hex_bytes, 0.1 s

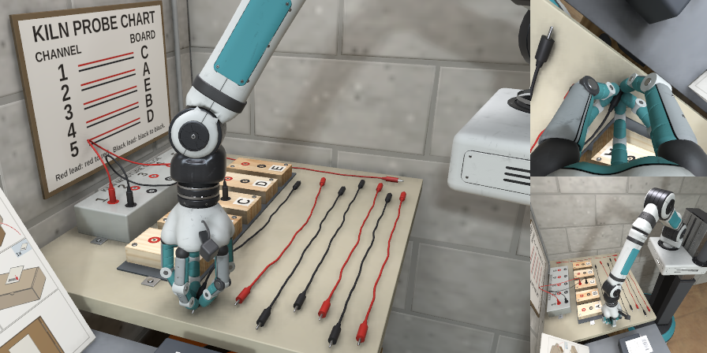R -101 451 637, -4 99 -10, -78 3 63, 8, tips 0 -12 144, 17 -6 144, 6 9 143, -6 12 145, -13 -7 145. Base. Camera 468, 0 38 93, 100 0 0

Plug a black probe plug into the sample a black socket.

8067B976F7DB7AD7E4FFF800800800800800800800800800800800800800800800800800800
